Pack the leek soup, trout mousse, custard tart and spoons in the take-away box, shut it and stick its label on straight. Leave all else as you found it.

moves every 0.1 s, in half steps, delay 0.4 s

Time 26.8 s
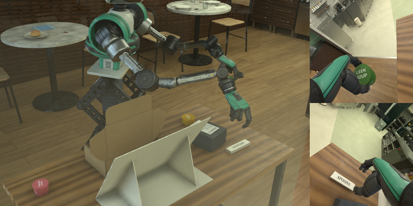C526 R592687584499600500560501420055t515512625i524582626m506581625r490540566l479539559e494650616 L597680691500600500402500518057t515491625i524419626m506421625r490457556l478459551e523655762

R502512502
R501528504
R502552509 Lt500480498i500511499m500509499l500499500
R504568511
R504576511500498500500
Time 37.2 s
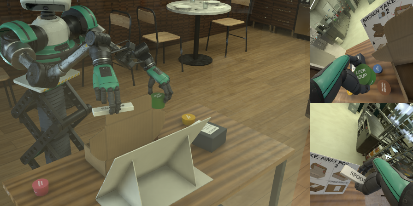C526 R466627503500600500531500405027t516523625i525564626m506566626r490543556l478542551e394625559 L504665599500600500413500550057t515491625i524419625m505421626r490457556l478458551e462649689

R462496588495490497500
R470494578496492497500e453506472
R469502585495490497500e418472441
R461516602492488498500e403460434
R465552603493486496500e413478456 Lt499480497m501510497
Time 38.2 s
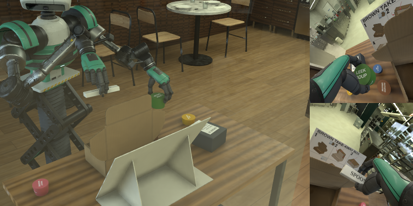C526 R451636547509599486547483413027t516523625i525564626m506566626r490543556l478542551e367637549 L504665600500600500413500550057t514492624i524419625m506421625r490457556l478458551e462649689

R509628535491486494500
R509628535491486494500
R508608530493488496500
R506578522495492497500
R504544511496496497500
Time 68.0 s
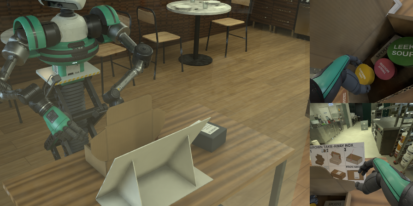C526 R436661517560574529543500410028t515526625i523569625m506568625r490540566l479539560e336648581 L475710576516598514435499576058t517492625i524418625m506420625r490457556l478458551e483641665

L500502500t500501500i500499500m500499500
Lt500501500
Lt500501500i500498500m500498500
Lt500502500i500498500m500498500
Lt500503500i500496500m500496500
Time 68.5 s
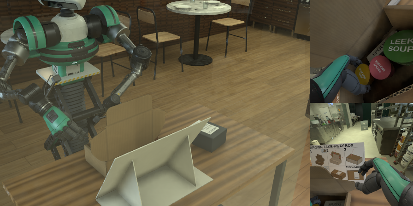C526 R436661517560574529543500410028t515526625i523569625m506568625r490540566l479539560e336648581 L475714576516598514435500576060t517493625i524417625m506419626r490457556l478458551e482643665

Lm500497500
Lt500501500i500497500m500495500r500500503l500501503
Lt499499500r500501504
Lt499498500r500502507l501502506
Ll500501504
Lt499499500r499499503l500500503
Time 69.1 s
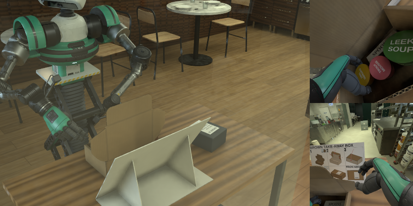C526 R436661517560574529543500410028t515526625i523569625m506568625r490540566l479539560e336648581 L475714576516598514435500576068t517497625i524412625m506414625r490457556l478458551e482643665

Lr500500502l500500502
Lr500500502
R500500500 L500498500
R496502499500502500500e494494499 L500488500r500501501l500500501
R492506498 L500476500r500501501
R492504498500502500500 L500456500
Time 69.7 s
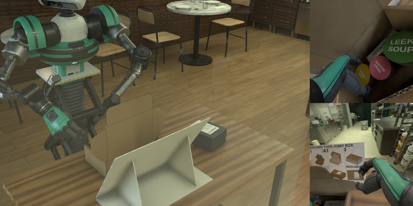C526 R436661517560574529543500410028t515526625i523569625m506568625r490540566l479539560e336648581 L475714576516598514435500576069t515495625i524412625m506411625r490459564l478460558e482643665

L498440502l501501501
L500416502e524464503
R500500500 L500398502t500498500i500501500m500502500e526456501
L492380500496500499500t500496500i500502500e524450501
L484370499494500499500t500499500e520450500
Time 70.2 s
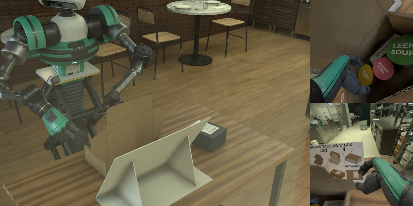C526 R435662517561574528542500409028t515526625i523569625m506568625r490540566l479539560e334648581 L475706576516598514435500576069t515495625i524411625m506411625r490460566l478460559e484640665

L475366495488502498500t500499500i500501500e515450497
L467370491482502498500t500495500i500503500m500503500r500500499l500500499e509454496
L463370491478502498500t500499500i500502500m500502500r500499500l500499500e505454495
L466370487478502496500t500494500i500507500m500507500l500500501e500454490
L481378474476502495500t500490500i500511500m500511500r500500501l500500501e496458487
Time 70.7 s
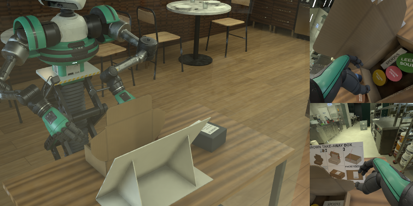C526 R435662517561574528542500409028t515526625i523569625m506568625r490540566l479539560e335648581 L472677575517598509436505576065t515493625i524413625m506413625r490460566l479461560e490628665

L503388456475504495500t500496500i500502500m500502500r500501500l500501500e496460489
L538416432474504497500t500501500i500501500m500501500e496468491
L563444421476502497500t499498500i500504500m500504500
L563470431482502496500t500491500i500510500m500509500
L544482452486502497500t500497500i500501500m500502500r500499500
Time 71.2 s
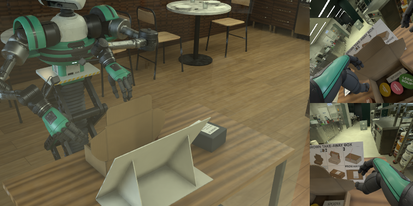C526 R435662517561574528542500409028t515526625i523569625m506568625r490540566l479539560e335648581 L466648570520597490437520575047t515485625i524422625m506422626r490460566l479461560e490619664

L523492476t501490498i499504499m500505498r500499499l500499499
Lt500497500i500504500m500504500r500499500l500499500
Lt500496500i500505500m500505500
L500500500t499501500i500499500m500500501r500500501
Lt500491498i500504499m500504499r500500499l501500499
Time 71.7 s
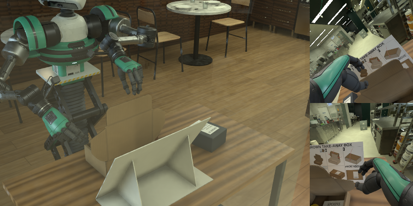C526 R435662516561574528542500409028t515526625i523569625m506568625r490540566l479539560e334648581 L478636554522594475440533572038t515479624i524426625m506426625r490460566l478461559e489614661

Lt500499500i500501500m500501500r500501500l501500500
L500502500t500496500i500503500m500503499
L502508500t501493499i499504500m500505499r500500497l500500498
L506518501t500502500i500499500m500499500r500500501l500500501
L508530502t500503501i500499501m500499501r500500501
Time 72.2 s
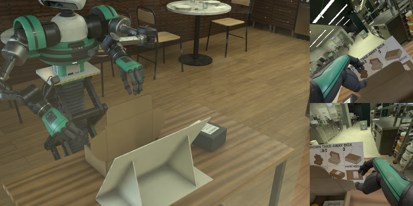C526 R435662516561574528542500409028t515526625i523569625m506568625r490540566l479539560e334648581 L478636554522594474440534572024t515472623i524432625m506433625r490460565l479461559e489614661

L506540499t499504501i501499500m500498501
L504544499t500497500i500503500m500502500r500500499l500500499
L502540500t500498500m500502500r499500500l500501500e502512502
L500532502t500497500
L500520502t500494499i500503499m500503499r500499498l500500499
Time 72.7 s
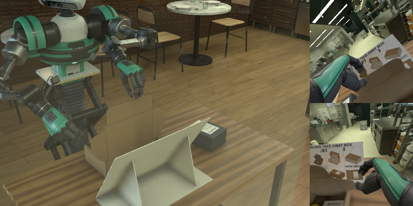C526 R435662517561574528542500409028t515526625i523569625m506568625r490540566l479539560e334648581 L479642553522594474440534572025t515473624i524432626m506433625r490460566l479461560e489617662

Lt500501500i501500500m500501500r500499500l500499500
L500502500i500499500
Lm500499501l500500501
Lt500497500i500504500m500504500
Lt500496500i500504500m500505500
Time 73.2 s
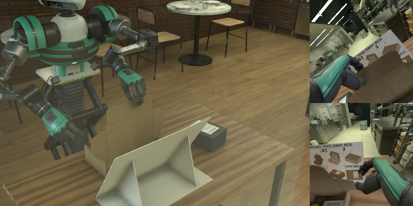C526 R435662517561574528542500409028t515526625i523569625m506568625r490540566l479539560e334648581 L480649554522594474440534572016t515468624i524437625m506436625r490460565l478461559e489620663

Lt500496500i500504500m500505500
Lt500497500i500504500m500505500l501500500
Lt500497500i500504500m500505500
Lt500497500i500504500m500505500
Lt500497500i500505500m500505500
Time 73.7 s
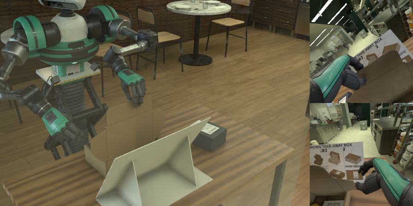C526 R435662516561574528542500409028t515526625i523569625m506568625r490540566l479539560e334648581 L480649553522594474440534572013t515467624i524439625m506440625r490459566l478461560e489620662

Lt499497500i500505500m500505500
Lt499496500i500505500
Lt500499500i499500500m500501499
Lt501495498i499501499m500503498r500500499l500500499
Lt501490496i499503498m499505497r500500497l500500497
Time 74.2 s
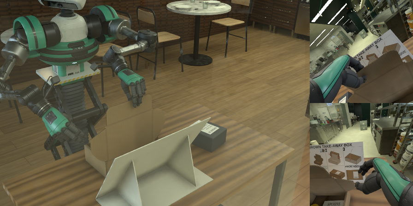C526 R435662516561574528542500409028t515526625i523569625m506568625r490540566l479539560e334648581 L480649553522594474440534572002t515464624i524446625m506447626r490459566l479461560e489620662

Lt501489496i499504498m499506497l501500497
Li499505499m499507497r500500497
Lr500500497l501499498
Li499504498l500500498
Lr500500497l500500498
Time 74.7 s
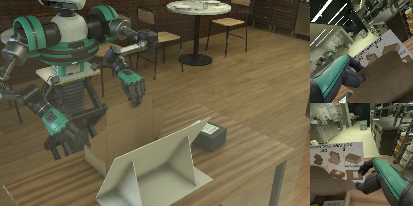C526 R435662516561574528542500409028t515526625i523569625m506568625r490540566l479539560e334648581 L480649553522594474440534572000t515462624i523447625m506448626r490459563l479461557e489620662

L497500505491498492500l500500498
L489502514476498479500m500506497r500499497l500499498
L481506525464500468500
L478510528458500463500r500499498l500499498
L476514528458500465500e507528518
